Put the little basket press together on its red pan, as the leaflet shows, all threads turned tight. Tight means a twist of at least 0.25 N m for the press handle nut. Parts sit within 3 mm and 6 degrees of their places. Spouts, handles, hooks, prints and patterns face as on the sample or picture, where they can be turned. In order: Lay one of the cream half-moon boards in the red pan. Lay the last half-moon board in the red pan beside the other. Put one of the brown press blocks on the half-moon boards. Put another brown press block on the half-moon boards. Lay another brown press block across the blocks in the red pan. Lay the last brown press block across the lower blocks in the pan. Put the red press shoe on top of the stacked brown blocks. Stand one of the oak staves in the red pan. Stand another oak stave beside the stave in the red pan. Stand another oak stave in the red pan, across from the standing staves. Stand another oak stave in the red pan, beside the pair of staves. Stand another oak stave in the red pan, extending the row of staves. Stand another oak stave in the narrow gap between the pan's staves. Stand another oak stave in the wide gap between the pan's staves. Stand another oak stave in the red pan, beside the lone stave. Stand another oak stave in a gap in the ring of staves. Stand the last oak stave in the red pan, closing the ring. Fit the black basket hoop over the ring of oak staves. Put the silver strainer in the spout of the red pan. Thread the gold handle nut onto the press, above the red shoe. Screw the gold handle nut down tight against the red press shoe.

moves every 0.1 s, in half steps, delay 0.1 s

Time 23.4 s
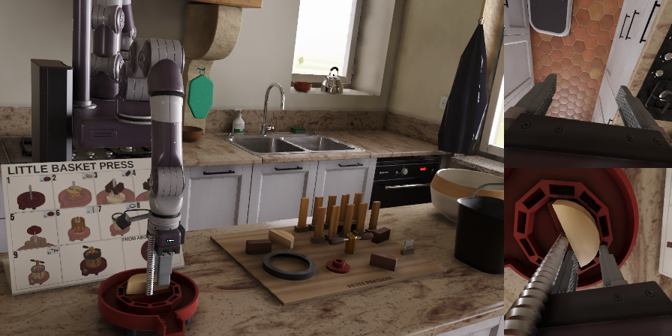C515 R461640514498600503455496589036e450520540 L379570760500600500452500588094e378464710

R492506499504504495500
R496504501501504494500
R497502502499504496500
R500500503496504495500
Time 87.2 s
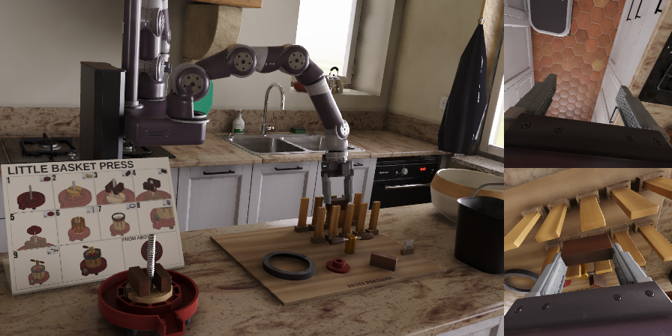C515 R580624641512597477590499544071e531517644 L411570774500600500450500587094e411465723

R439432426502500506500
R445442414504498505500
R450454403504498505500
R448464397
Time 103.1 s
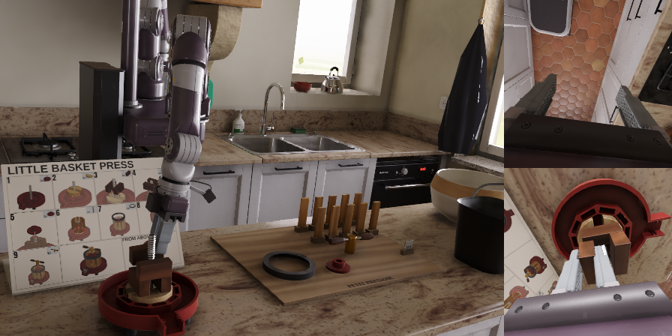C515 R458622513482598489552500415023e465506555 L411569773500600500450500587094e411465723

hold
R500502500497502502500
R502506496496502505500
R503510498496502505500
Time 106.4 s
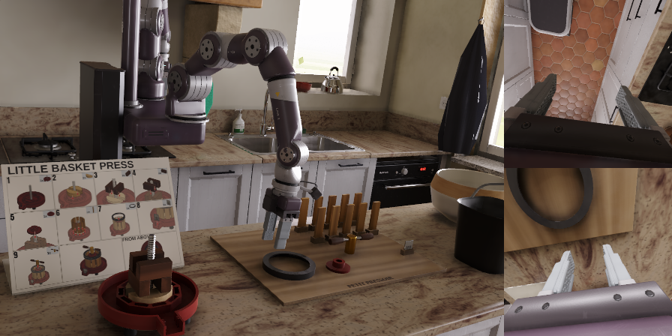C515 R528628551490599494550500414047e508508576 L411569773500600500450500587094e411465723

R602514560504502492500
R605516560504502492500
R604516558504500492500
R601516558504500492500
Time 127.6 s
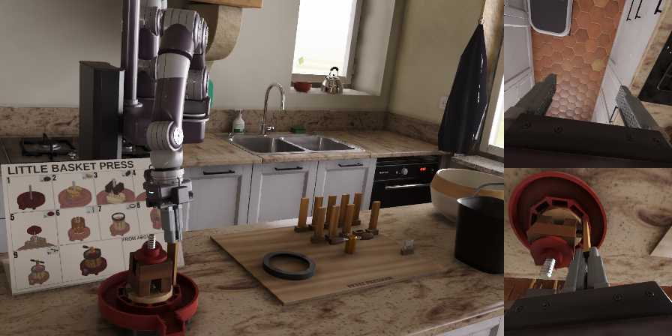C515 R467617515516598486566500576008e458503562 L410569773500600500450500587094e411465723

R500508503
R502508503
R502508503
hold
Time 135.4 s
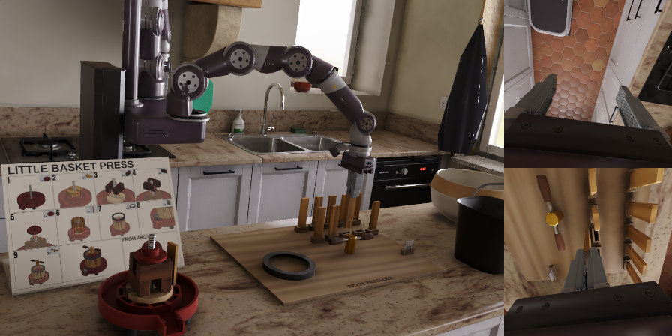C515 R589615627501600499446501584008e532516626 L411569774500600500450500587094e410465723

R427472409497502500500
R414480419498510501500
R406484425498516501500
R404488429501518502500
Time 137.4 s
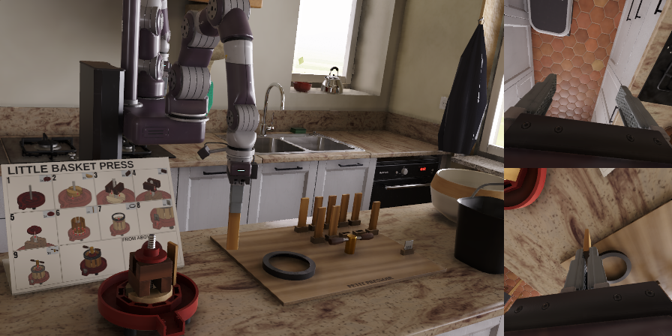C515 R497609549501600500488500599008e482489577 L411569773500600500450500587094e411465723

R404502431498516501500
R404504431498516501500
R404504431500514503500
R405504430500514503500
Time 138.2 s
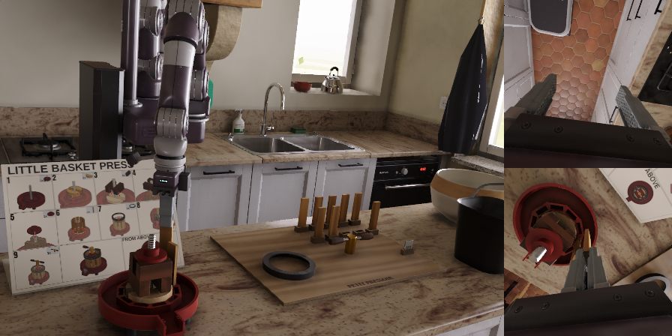C515 R460611522501600500507499600008e459497563 L410569773500600500450500587094e411465723

hold
hold
hold
hold
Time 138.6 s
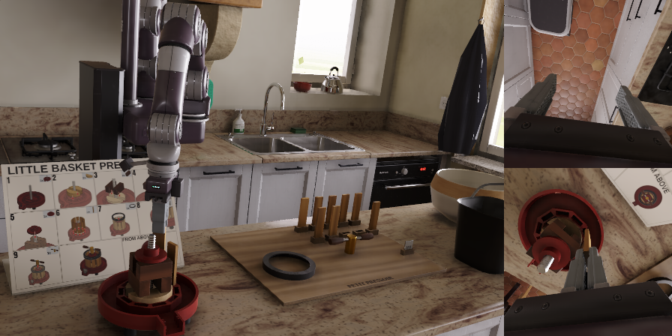C515 R458614521500600500508500600008e458499561 L411569773500600500451500587094e411465723

R500500503
R500500500
R502502496501502502500
R503502493
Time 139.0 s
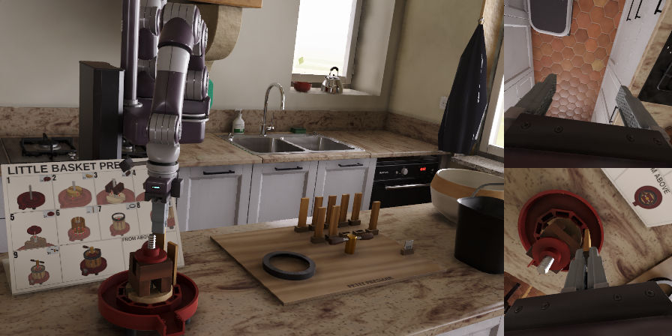C515 R457614520500600500508500600008e458499561 L410569773500600500450500587094e411465723

R501504492
R501506494
R500508497
R500508500
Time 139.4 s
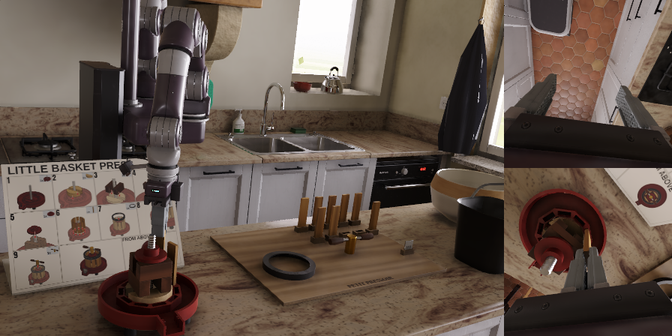C515 R458615519499600501509499600008e458501560 L411569773500600500450500587094e411465723

R500510503
R502510503
R502510503
R501508502
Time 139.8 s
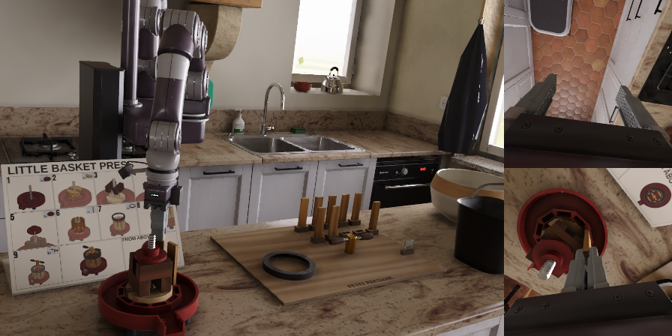C515 R458618518500600500509500600008e458503559 L410569773500600500450500587094e411465723

R500508503
R500510503
R500510503
R501508502
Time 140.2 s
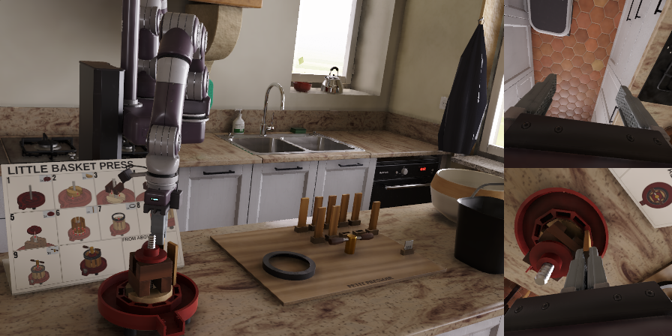C515 R458620518500600501509499600008e458505558 L410569773500600500450500587094e411465723

R501504502
hold
hold
R501500504500500500510
R500500503500500500508
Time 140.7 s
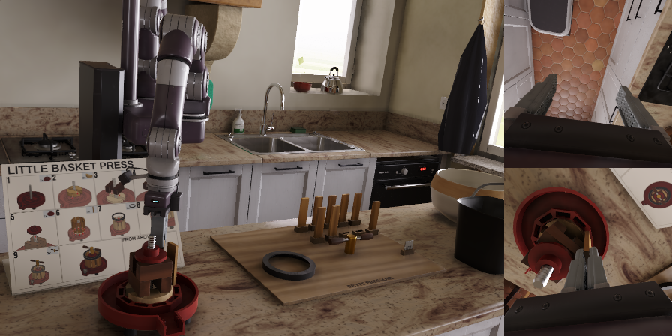C515 R458621518500600500509500600008e458506558 L410569773500600500450500587094e411465723

hold
R501498502
R502488503
R502470503
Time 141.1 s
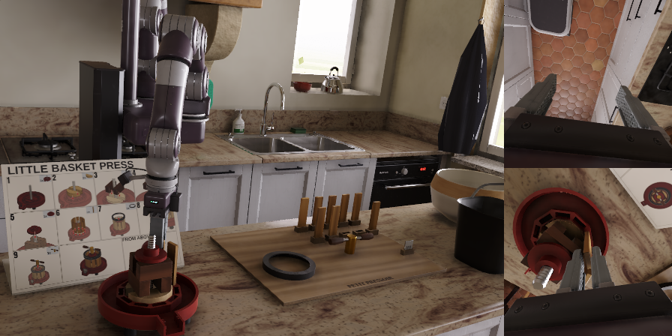C515 R457621518500600501509500600016e458506558 L410569773500600500450500587094e411465723

R511456512
R532458531498496501500
R555470552500492503500
R573484571500488503500
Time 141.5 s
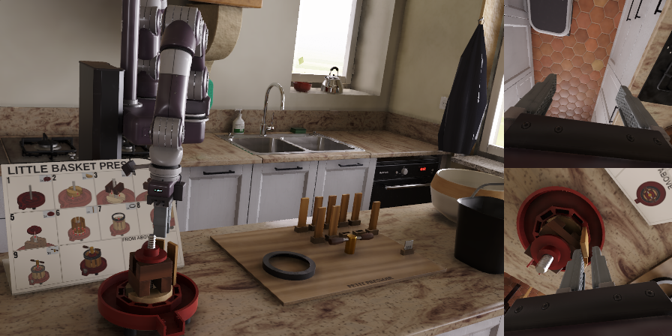C515 R460614521499600500508500600016e460500561 L410569773500600500450500587094e411465723

R582494579498488504506
R583498581498486504500
R583498581500486503500
R583498581500486503500
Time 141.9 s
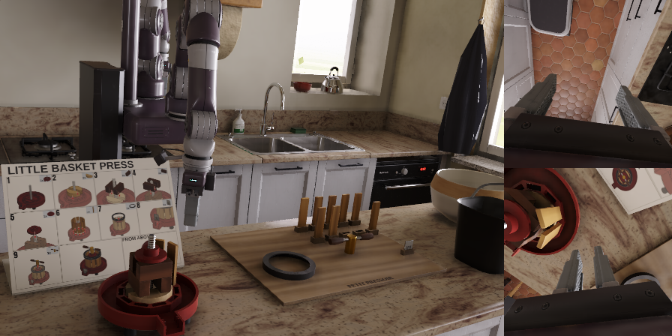C515 R476612536496600498500502600022e471493569 L411569773500600500450500587094e411465723

R583500581500488503500
R583500581500488503500
R583498581501486504500
R584498582501486504500
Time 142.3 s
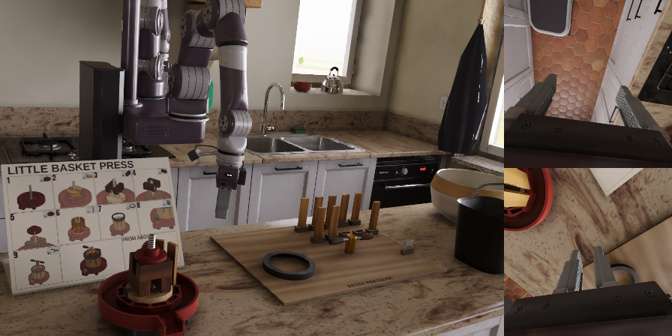C515 R493612552494600496490503599022e484491578 L411569773500600500450500587094e411465723

R585500580500486503500
R583500581500488503500
R583498578500488503500
R585498580501486502500
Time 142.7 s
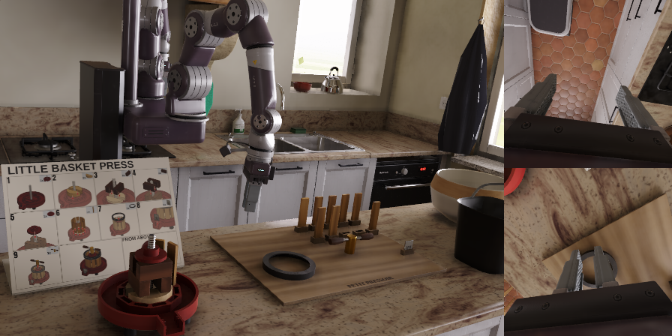C515 R510612568490599495481504598022e496490590 L411569773500600500450500587094e411465723

R583500581502486503500
R585500580501486504500
R583500578501488504500
R585500580501488502500
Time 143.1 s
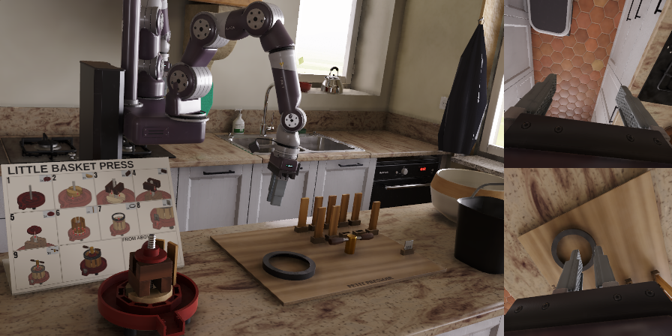C515 R528612584488599493471503596022e507492602 L411569773500600500450500587094e411465723

R585500580501486502500
R585498580501486504500
R583498578501488504500
R583500578502488503500
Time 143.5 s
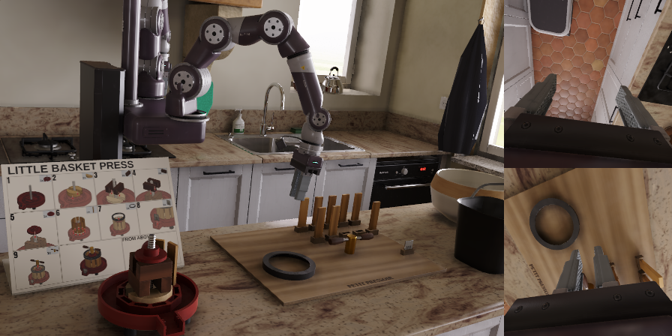C515 R545612601485599491462503593022e517496613 L411569773500600500450500587094e411465723

R583500578502488503500
R583500578501486504500
R571504567501488504500
R544516544501492502500
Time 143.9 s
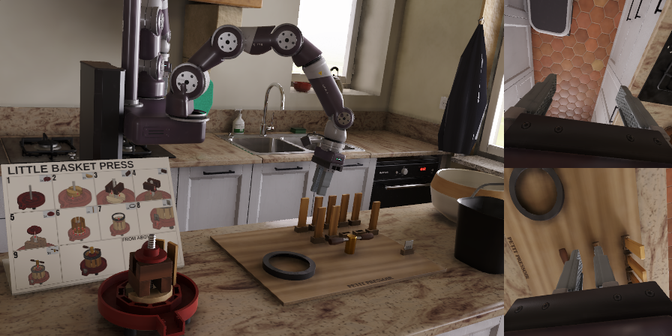C515 R562612617482598490454501589022e525504624 L411569774500600500450500587094e411465723

R521518522
R506512508
hold
R499498498
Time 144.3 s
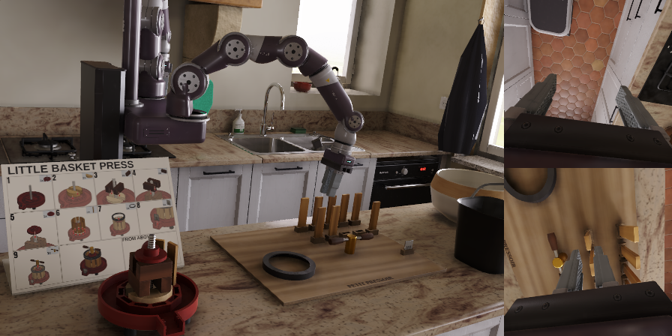C515 R569615623482598489451500587022e529511628 L411569774500600500450500587094e410465723

hold
R498506497
R492524496
R488538494502498499500
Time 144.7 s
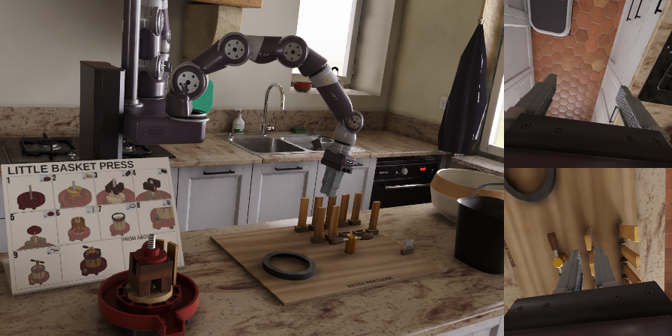C515 R569615623482598490451500587022e529511628 L411569774500600500450500587094e411465723

R487542492
R488540494
R492532496
R493522497
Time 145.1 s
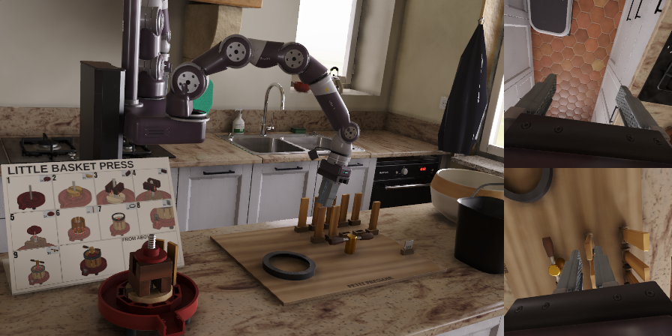C515 R567623622482598490451500587022e530516627 L411569774500600500450500587094e411465723

hold
hold
hold
R497498500500500500478
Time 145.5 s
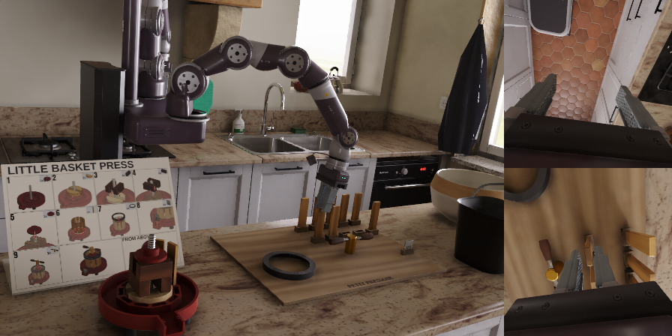C515 R566627621482598490450500587022e530518626 L411569774500600500450500587094e411465723

hold
hold
hold
R499490498
R499470498
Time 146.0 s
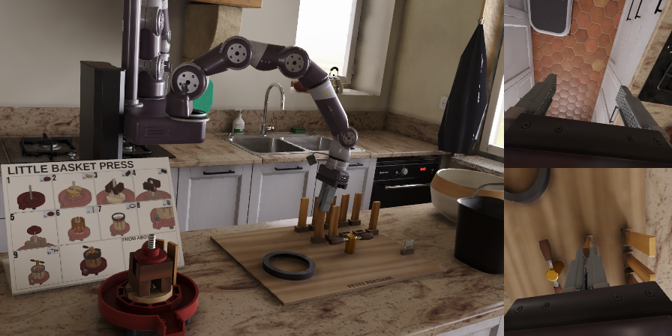C515 R566627621482598490450500587008e531518627 L411569774500600500450500587094e411465723

R492454489
R478452466
R463462438
R450478413
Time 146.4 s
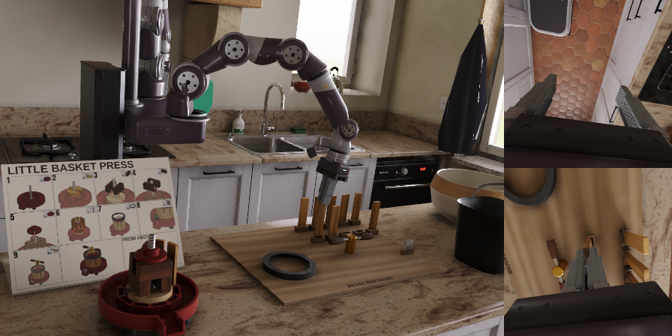C515 R565619619483598490450500587008e528511625 L411569774500600500450500587094e411465723

R443488401
R441494397
R441494394
R440494396
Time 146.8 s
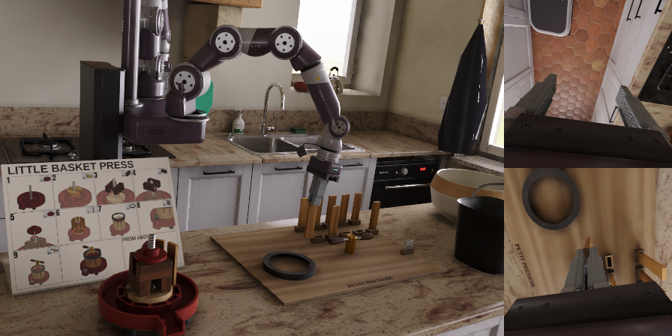C515 R554616600483598491450499587008e523504613 L411569773500600500450500587094e411465723

R440492396
R440494396498498501500
R440494396
R440494396
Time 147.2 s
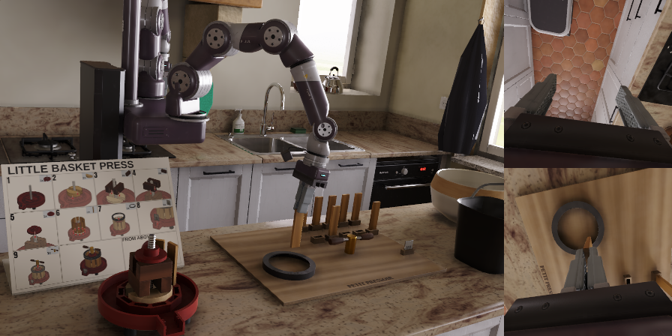C515 R542615578483598491450499587008e516501600 L411569773500600500450500587094e411465723

R442492396
R442492396
R441494394
R440494396
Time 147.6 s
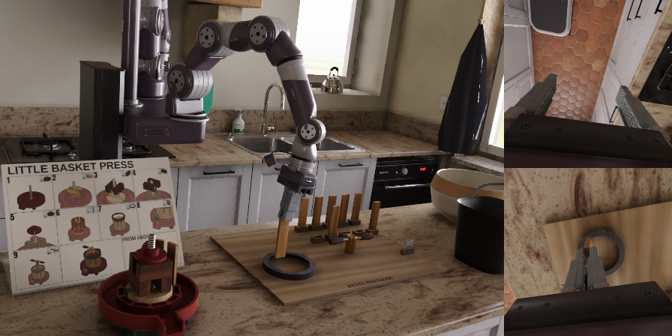C515 R530614556483598491450499586008e508501587 L411569773500600500450500587094e411465723

R438494397
R435494399
R430494403498498501500
R427494405
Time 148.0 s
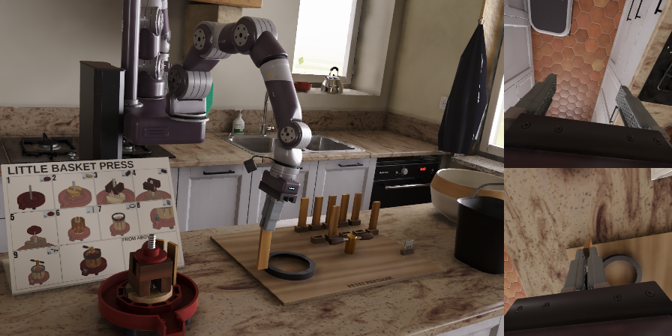C515 R518613535482598491450499586008e500503575 L411569773500600500450500587094e411465723

R424492409
R420494412
R416492415
R412492418
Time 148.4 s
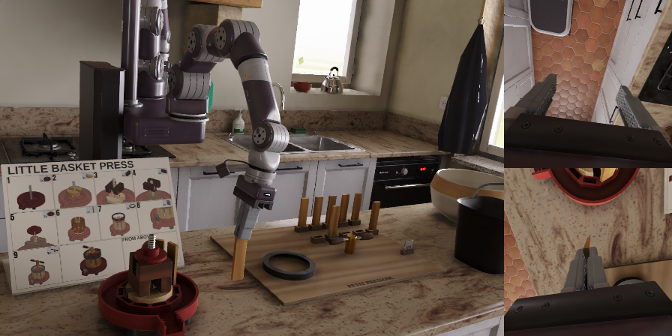C515 R502612516482598490449499586008e490506565 L411569773500600500450500587094e411465723

R409492422
R407494426497498500500
R404494431
R402494435
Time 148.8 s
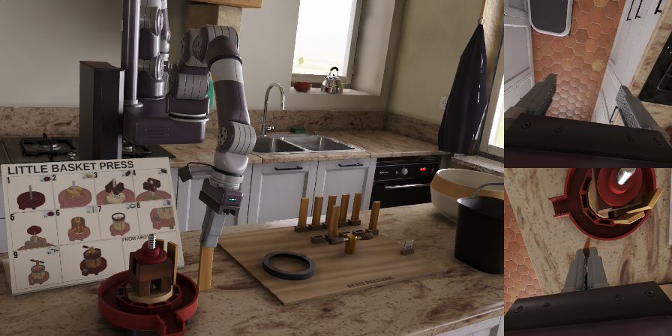C515 R484611500483598490449500586008e478510557 L411569773500600500450500587094e411465723

R414498446
R441510463
R470516482
R489512495
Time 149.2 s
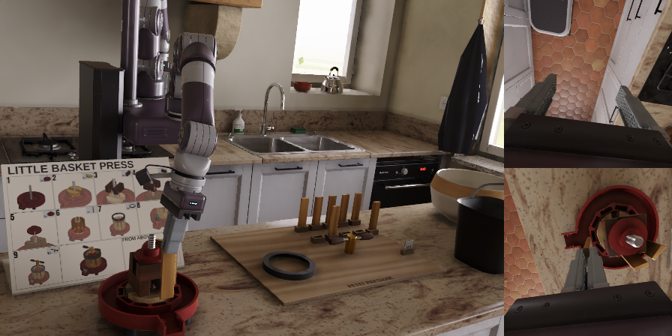C515 R467611488483598490448500586008e469516552 L410569773500600500450500587094e411465723

hold
R502498503500500500500
hold
hold
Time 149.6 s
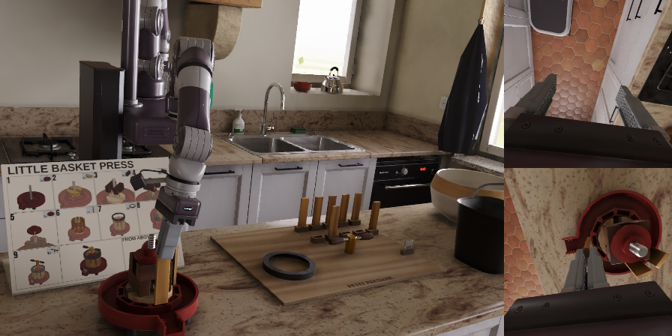C515 R465613487482598489448500586008e468518551 L411569773500600500450500587094e411465723

R498498504
R499498508
R497500512
R497500512
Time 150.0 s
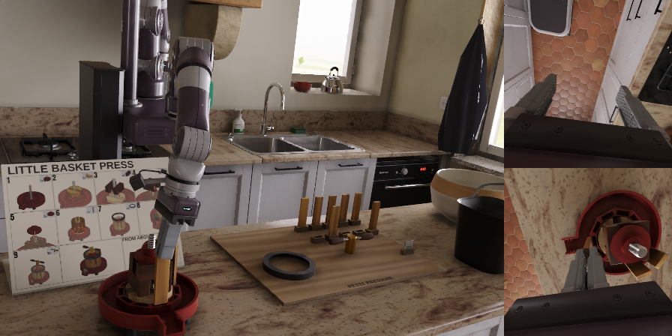C515 R465613488483598490448500586008e468517551 L410569773500600500450500587094e411465723

R496500515
R495500514497500500500
R497502512
R497506510
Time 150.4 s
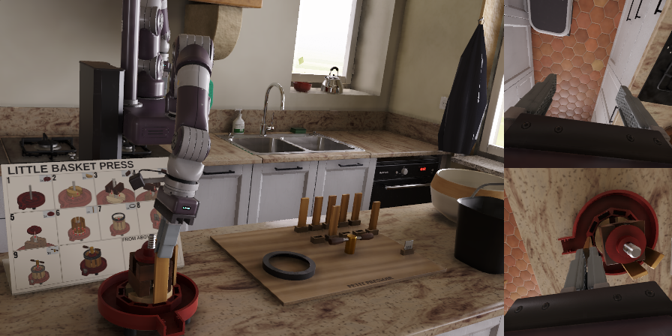C515 R464614490483598489448501586008e467516552 L411569773500600500450500587094e411465723

R501508504
R501510502
R501510502
R500508503
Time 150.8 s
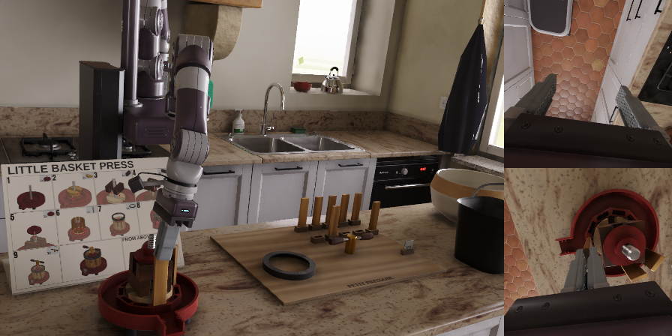C515 R464616491483598489448501586008e467516552 L410569773500600500450500587094e411465723

R501508504
R501508504
R500508503
R501508502
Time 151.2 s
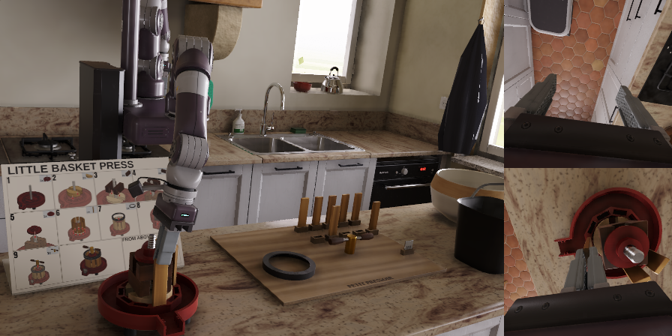C515 R464618491483598489448501586008e467518551 L411569773500600500450500587094e411465723

R501508502
hold
hold
hold
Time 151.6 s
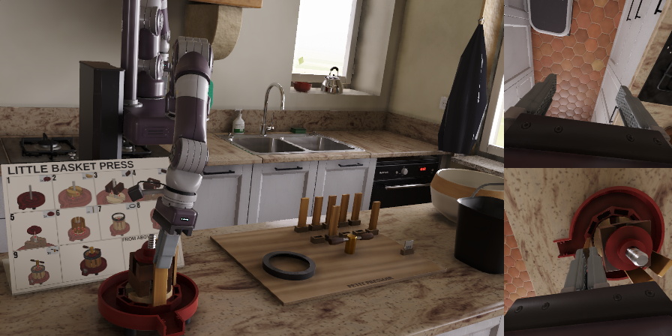C515 R464620491483598488448501586008e467520551 L411569773500600500450500587094e411465723

hold
R500500503500500500510
R500500503500500500508
hold
hold
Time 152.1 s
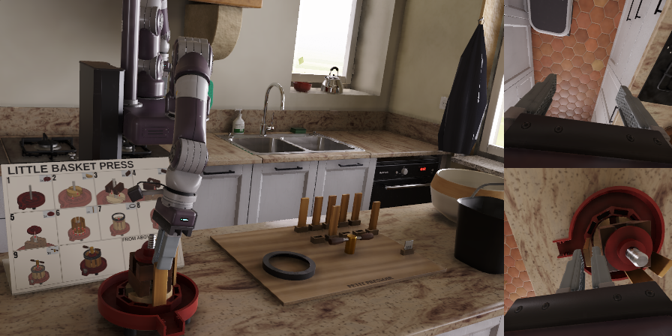C515 R464620491483598489448501586016e467520551 L411569773500600500450500587094e411465723

R504486505
R507466507
R518454522
R536458546502500499500
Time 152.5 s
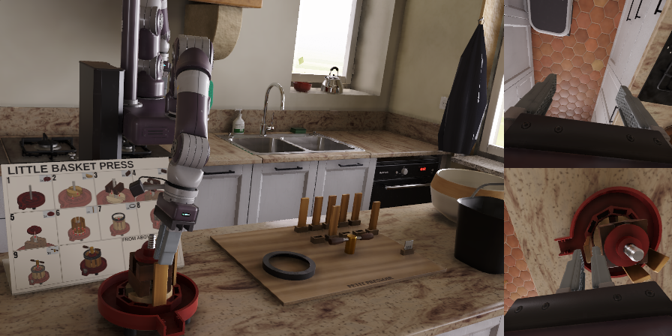C515 R465616491483598488448501586016e467517551 L411569773500600500450500587094e411465723

R554472572502500496500
R567486590504500495500
R573494598504500495506
R574498599505500494500
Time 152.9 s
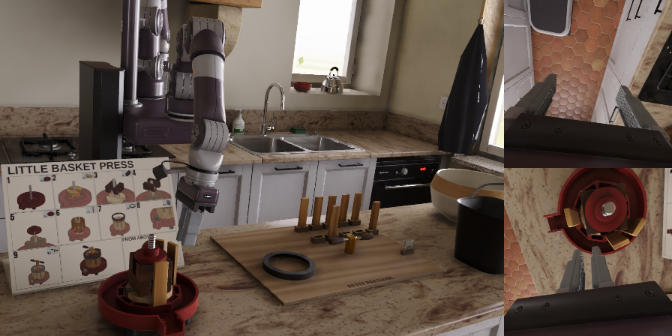C515 R476612506486598489448502586016e473506558 L410569773500600500450500587094e411465723

R574500599505502494500
R573500598505502494500
R573500598505500494500
R574498599505500494500
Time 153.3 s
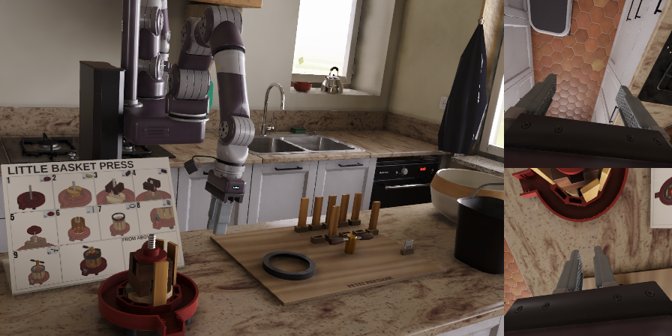C515 R491612525489599492449502586022e481499567 L411569773500600500450500587094e411465723

R574500599505500494500
R574500599505500494500
R573500598505500494500
R573498598505500494500
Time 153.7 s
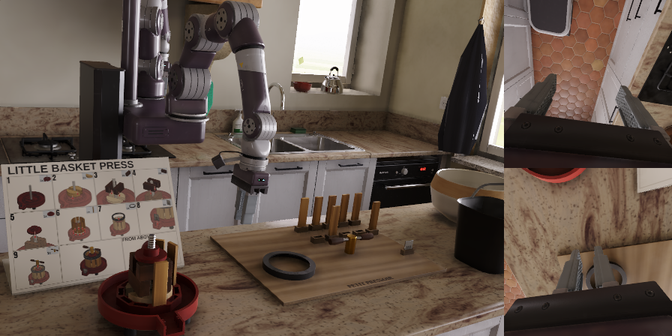C515 R507612545493600494449502586022e490494576 L411569773500600500450500587094e411465723

R573498598505500494500
R573500598505500494500
R573500598505502494500
R573500598505502494500
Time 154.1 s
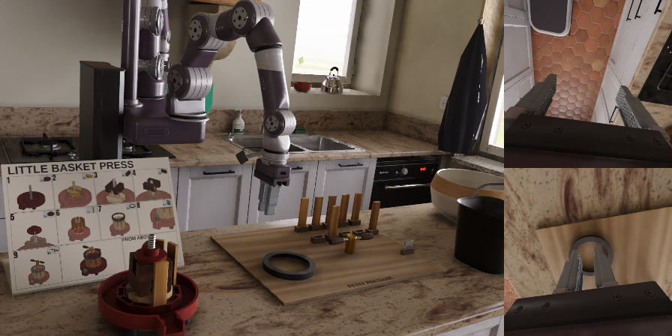C515 R522612564497600497449501586022e499492586 L411569773500600500450500587094e411465723

R573500598505500494500
R573500598505500494500
R575498597504500492500
R573498595504500492500
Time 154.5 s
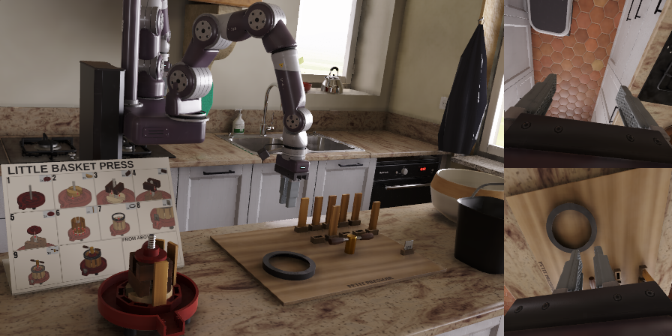C515 R537612584500600499450501587022e507492598 L411569773500600500450500587094e411465723

R575498597507500493500
R573500598507500493500
R575500597505500494500
R573500595505500494500
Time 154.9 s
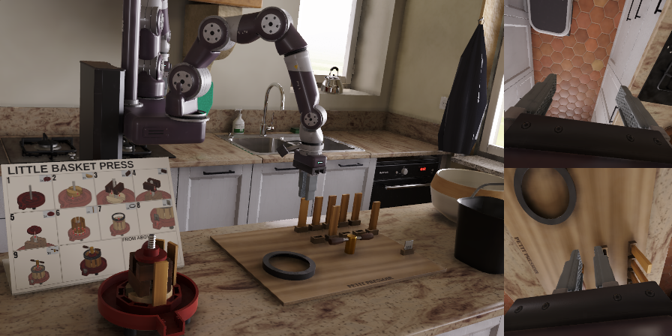C515 R552612604505600502450501587022e514494610 L411569773500600500450500587094e411465723

R573498595505500494500
R575498597504500492500
R575498597504500492500
R573498598507500493500
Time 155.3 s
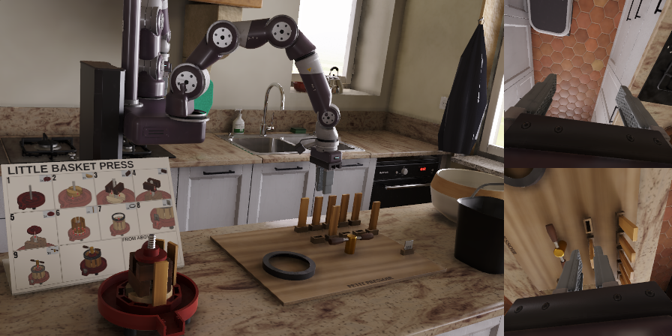C515 R567612623509600504450501587022e520498621 L411569774500600500450500587094e411465723

R573498598507500493500
R573500595505500494500
R575500597504500492500
R575498597504500492500
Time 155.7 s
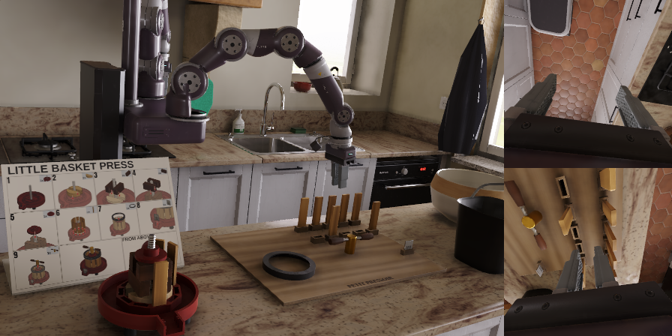C515 R583612643512599507450500587022e525505632 L411569774500600500450500587094e411465723

R573498595505500494500
R572498593505502494500
R559504578505500494500
R541516554504500495500
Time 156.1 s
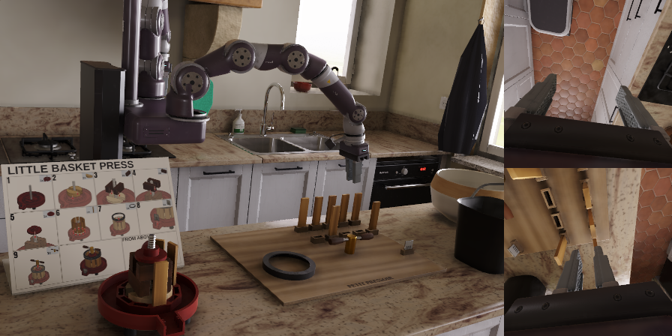C515 R598612662516598509451500587022e530516642 L411569774500600500450500587094e411465723

R523518528
R510510510
hold
hold
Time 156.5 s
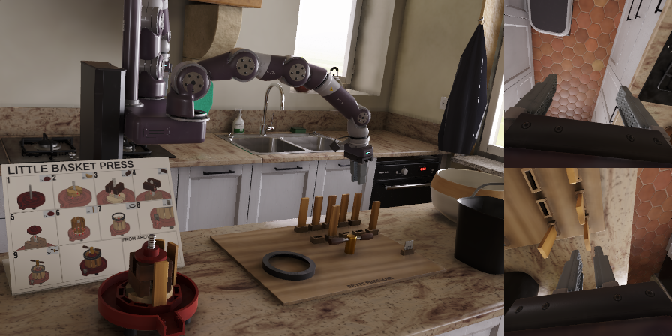C515 R602615668517598510451500587022e532525646 L411569774500600500450500587094e410465723

hold
R503516500
R507534503499500498500
R510544503
